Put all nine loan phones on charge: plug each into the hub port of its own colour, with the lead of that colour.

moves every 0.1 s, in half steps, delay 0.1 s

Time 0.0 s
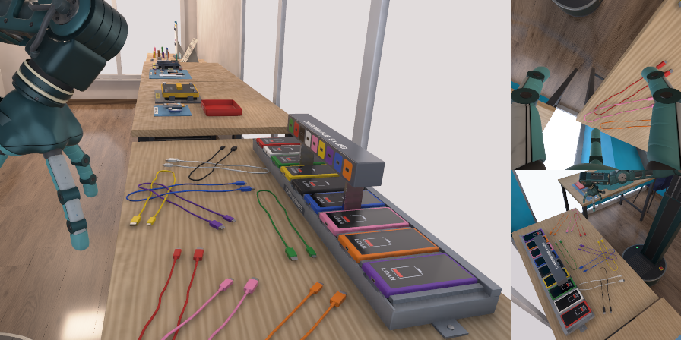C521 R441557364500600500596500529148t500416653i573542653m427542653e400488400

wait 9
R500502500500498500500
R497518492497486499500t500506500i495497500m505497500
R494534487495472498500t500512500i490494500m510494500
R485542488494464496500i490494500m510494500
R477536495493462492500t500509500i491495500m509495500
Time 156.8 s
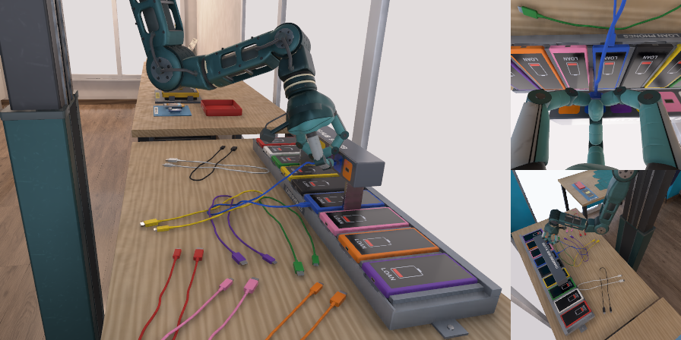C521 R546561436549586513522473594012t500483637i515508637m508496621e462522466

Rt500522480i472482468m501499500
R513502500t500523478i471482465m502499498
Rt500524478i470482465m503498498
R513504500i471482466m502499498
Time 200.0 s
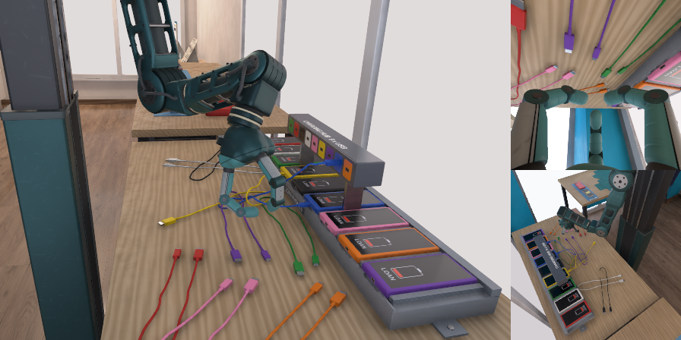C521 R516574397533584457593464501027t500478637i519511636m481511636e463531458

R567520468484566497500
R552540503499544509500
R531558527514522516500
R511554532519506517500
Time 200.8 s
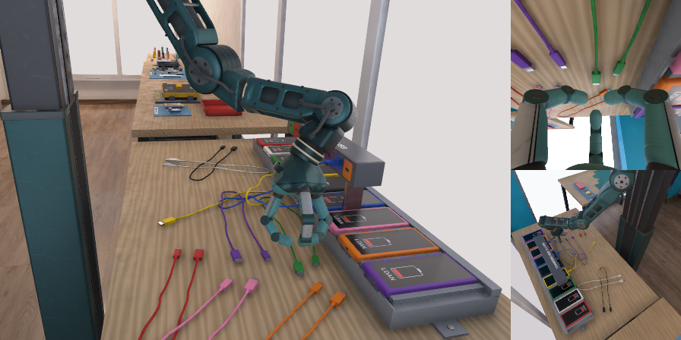C521 R528587396504587451590475463027t500478637i519511636m481511636e485519449

hold
hold
R501516485
R502530470
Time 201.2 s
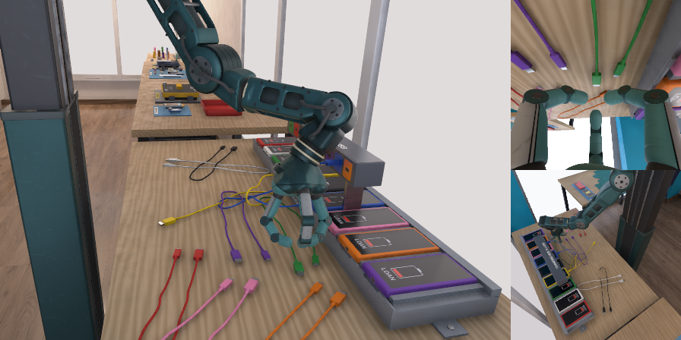C521 R528588395504587452590476463027t500478637i519511636m481511636e486518448

R503538467
R502538476
R499530492502500499500
R498520507504500501500
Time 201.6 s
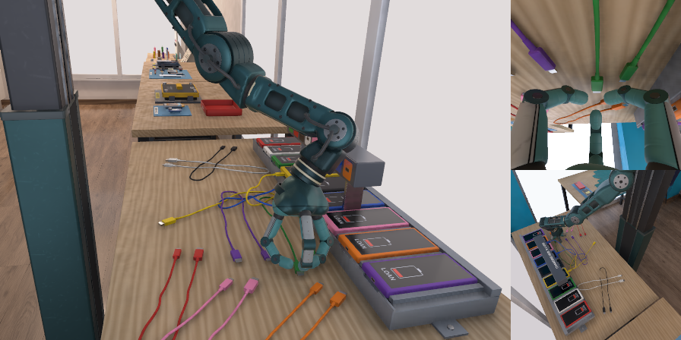C521 R528596390504588452590476463027t500478637i519511636m481511636e491512443

R498510520506500500500
R499504522508500499500
R499502515
R500502506503500501500
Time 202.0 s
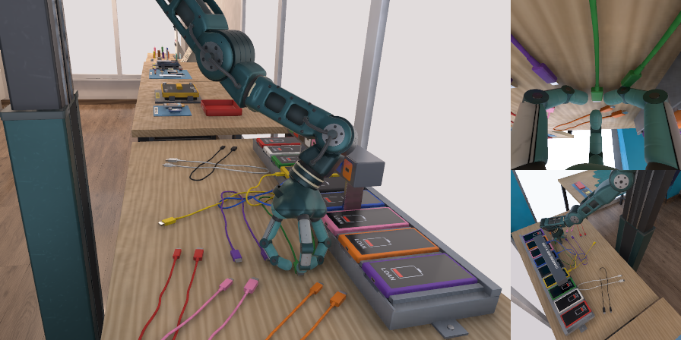C521 R528597394504590456590477462027t500478637i519511636m481511636e491512443

hold
hold
hold
Ri501501501
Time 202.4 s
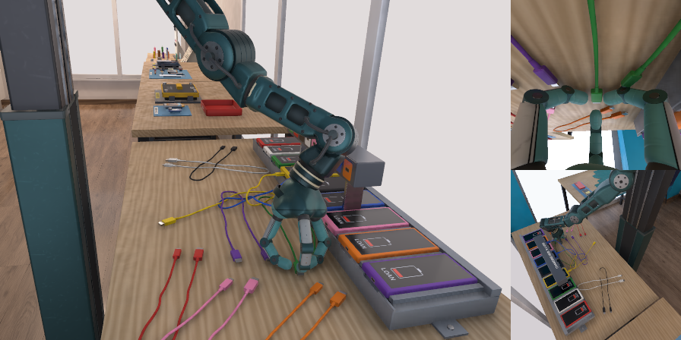C521 R528597394503590456590478462027t500478637i518511636m481511636e492512443

hold
hold
R502500499t500502500i499500501m501499500
Rt500505500i496498500m504498500
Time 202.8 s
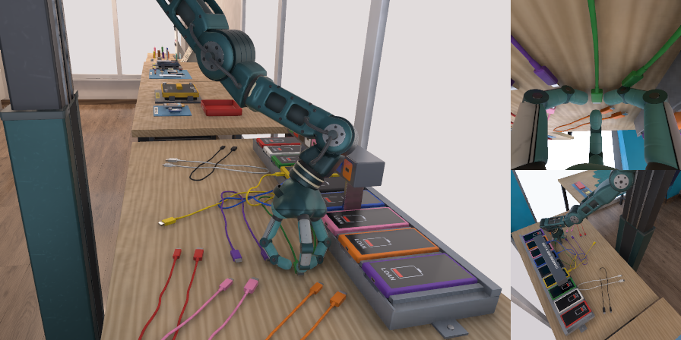C521 R528597394503590456590478462026t500478637i519511637m482511636e492512443

Rt500505500i496497500
R502500499t500505500i495497500m504497500
Rt500504500i495497500m504497500
Rt500499499i500500499m504497500
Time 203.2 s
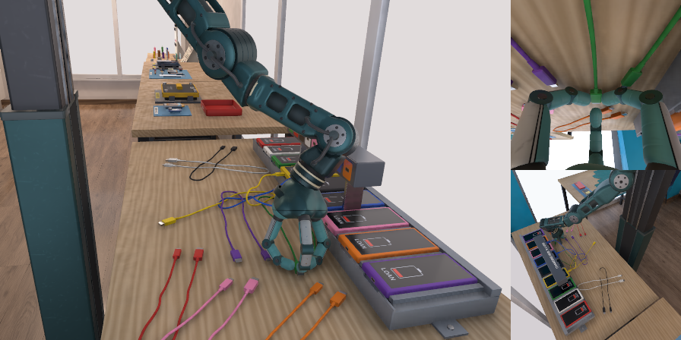C521 R529597394503590456590478462017t500483638i515509638m486508637e492511443

Rt500499499m504497500
Rm505497500
hold
R500498500m505497500
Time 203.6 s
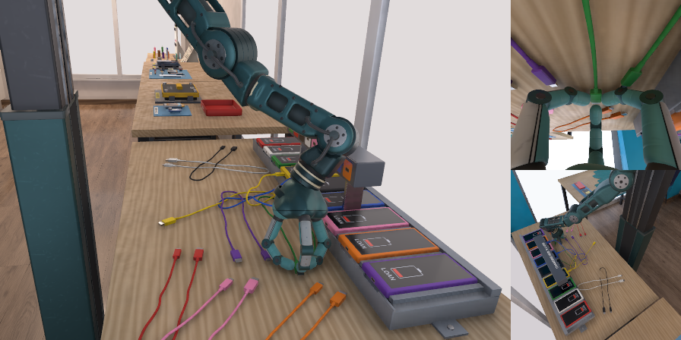C521 R529597394503590456590478462014t500482637i516509636m491505637e492511443

R500494500m505497500
R500492500t500503498i496498498m504498497
R500486500t500510494i488493492m510494490
R498480501t500501500i499500500m501500500
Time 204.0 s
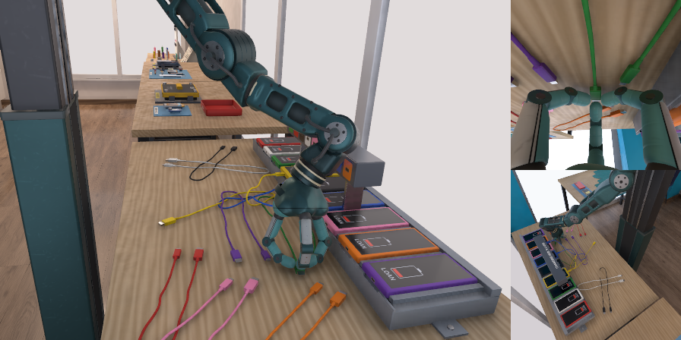C521 R529595394503590456590478462009t500482636i515509636m497502634e491512443

R500474500t500507496i492495495m506496496
R500474500t500512492i485491489m509495494
R501480502t500516489i481489484m515492486
R500488500m511494489
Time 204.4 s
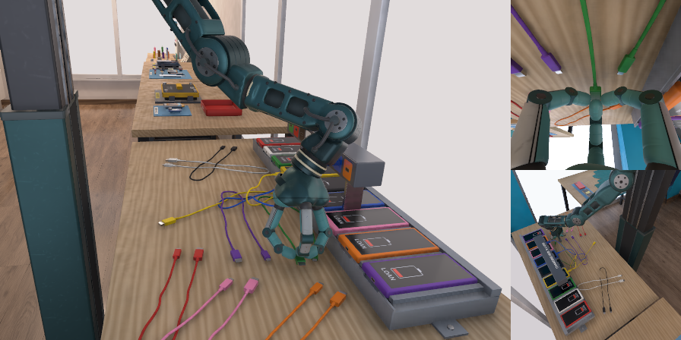C521 R529591394503590456590478462012t500483637i515509636m507496627e489515445

R500494500t500518487i480488483m507496494
Ri480489484m502499501
Rt500520483i485491491m500500503
Rt500518484i486492492m499501505
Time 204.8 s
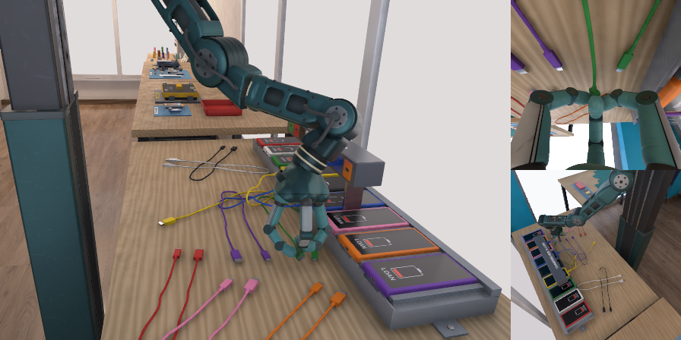C521 R529590394503590456590478462012t500483640i510506630m513492620e488515445

R496500501t500517485i487493493m498501506
R477498502496498499500t500516485i488493494m497502506
R453498506493494498500t500515486i489494495m496502507
R429496510489492500500i490494495
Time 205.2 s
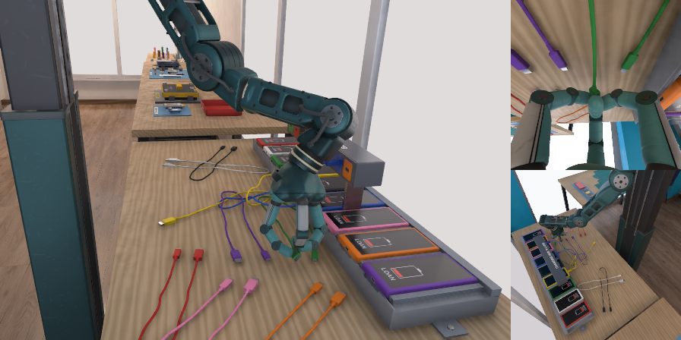C521 R524590394505589454590477464012t500483641i510506631m513493621e482521448

R414494513487490498500t500514487m496503507
R409496519489490498500i491495495
R411498525490490497500m495503507
R420500537495490498500
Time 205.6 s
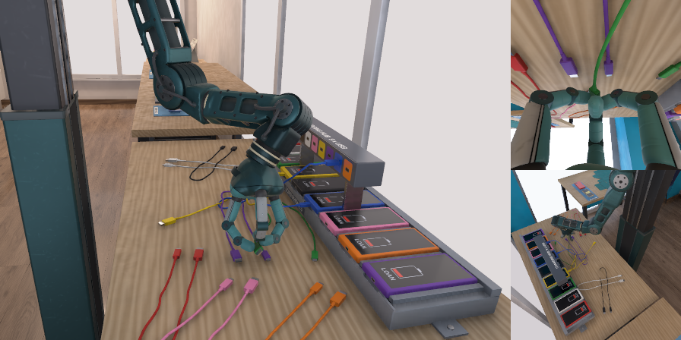C521 R506589398510585448592473472012t500483641i510506631m513493621e462532460

R425502547499490496500
R433502557503490497500i491495496
R440504565508492497500t500513488
R444504570509492497500
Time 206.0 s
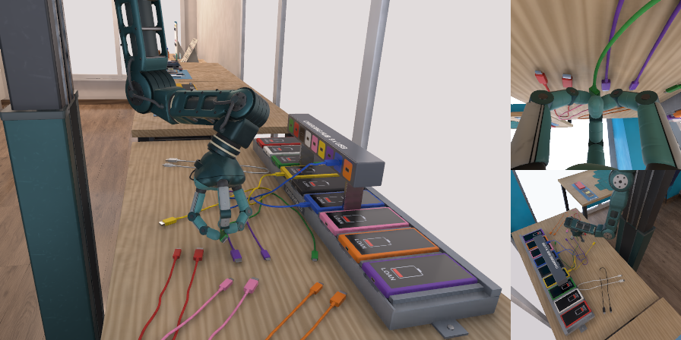C521 R492589410515586451593471479012t500483641i510506632m512493621e445535471

R447508567510494499500
R461522547511496502500
R479534526512496509500
R493534511508498512500
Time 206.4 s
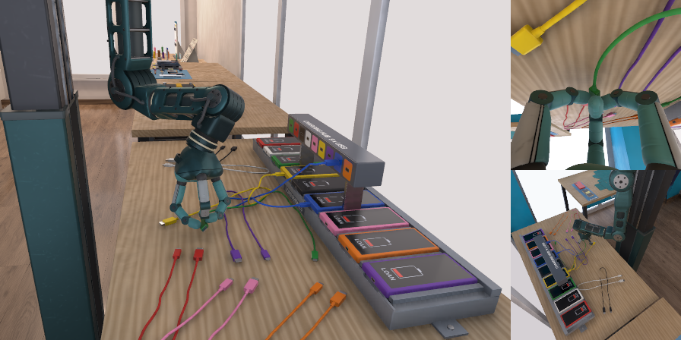C521 R483593420516589458594474480012t500482641i510506632m512493621e436535477

R501526502506500511500
R502514499505500507500
hold
hold
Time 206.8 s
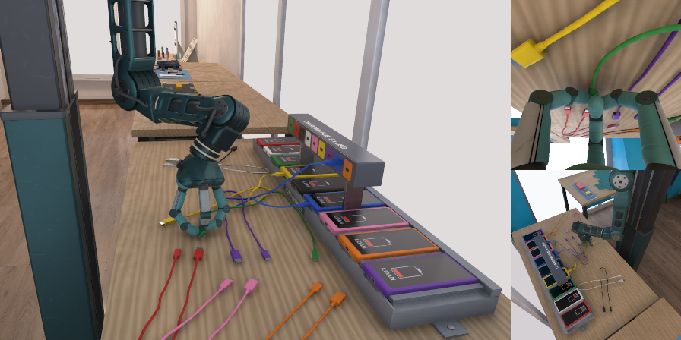C521 R483596421511591461596480480012t500482640i510506631m512493621e439535476

hold
hold
hold
hold
hold
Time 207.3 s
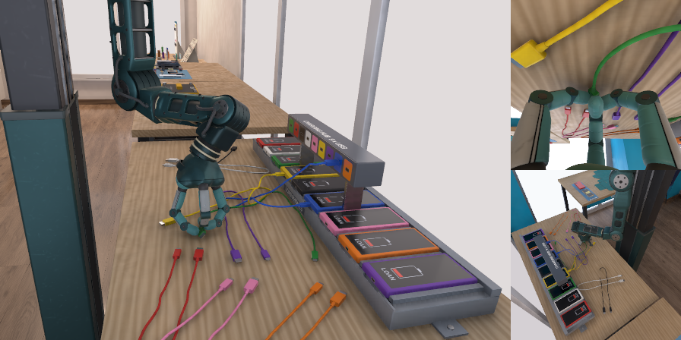C521 R483596421511591461596480480012t500482640i510506631m512493621e439535476

R499508498t500512490i493496497m493504509
R499510498t500506493i498499500m484509512
Rt500499497i506503504m475514514
Rt500496498i509505505m471517514
R500500500494502496500t500496498i508504504m477513509
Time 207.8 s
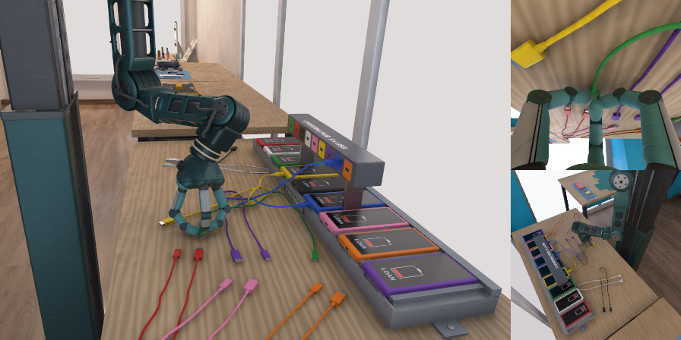C521 R483597421511592461596480480013t500481637i515509635m493504633e439535476

R500484500490502491500t500496499i506504503m487508504
R498466501488500489500i502501501
R496458501487500488500t500500499m498501501
R498462501488500489500
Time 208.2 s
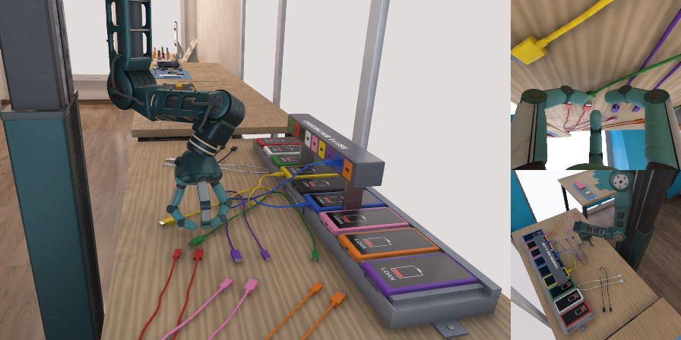C521 R483591421517587454594471481029t500477636i520512637m481511636e434535479

R500472500491500493500t500501500
R502486499
R500496500
hold
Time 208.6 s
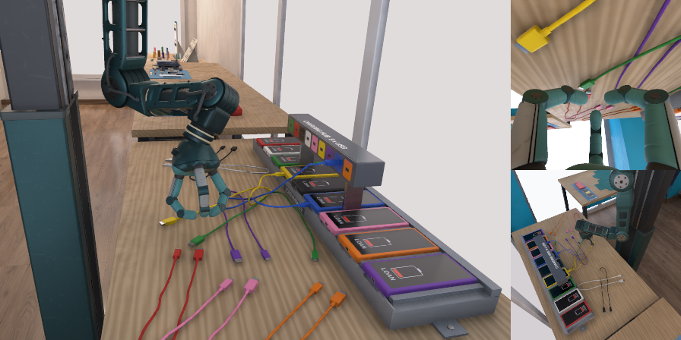C521 R483587421520585451593468482028t500478636i520511637m481511637e432535480

hold
Rm504497501
hold
Rm504497501
Rm504497501
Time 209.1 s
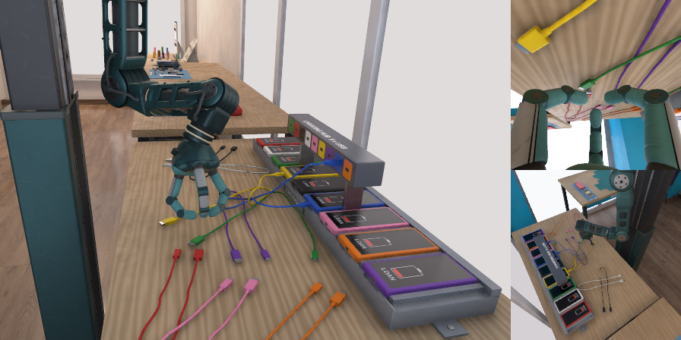C521 R483587421520585451593468482025t500478636i520511637m484509638e432535480

Rm504498501
Rm503498502
Rm501500502
Rm499500503
Rm498501503
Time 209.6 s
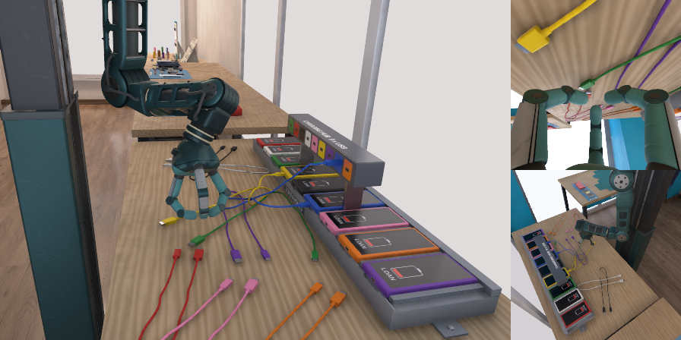C521 R483588421520585451593468482024t500478636i520511637m486508642e432535480

Rm498501503
Rm498501503
Rm498501503
R502500499m498501503
R515500495506494498500m497501503
R530498489512488498500m497502503
R546498486519482500500m497502503
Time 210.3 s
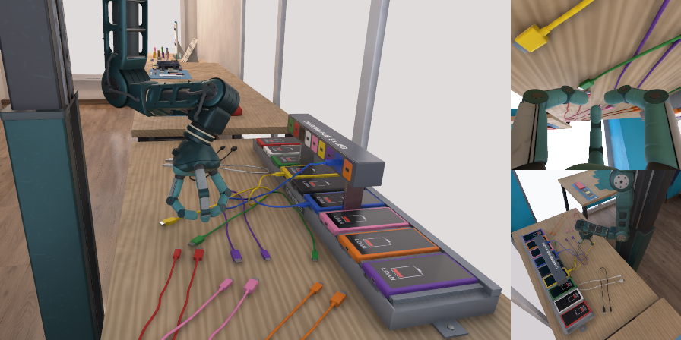C521 R485587420522586453593467484026t500478636i520511637m483510647e434535479

R557498482522476501500m497502503
R565498479525472500500
R567498479525472500500m497502502
R567498479526472502500m497502502
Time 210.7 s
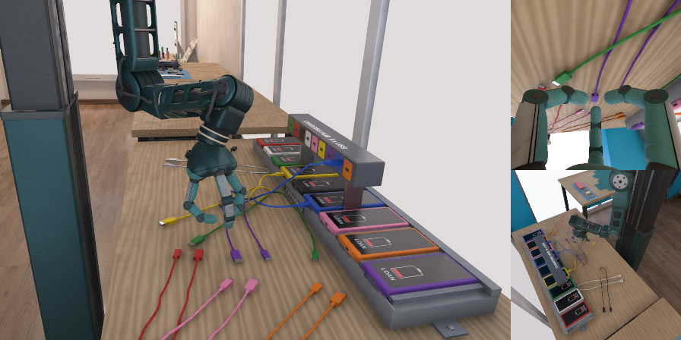C521 R497587417528592472595469495029t500478636i520511637m479512650e447535470

R565500479525472504500m497502502
R565500479525472504500m498501502
R566498481523472505500
R566496481523470507500
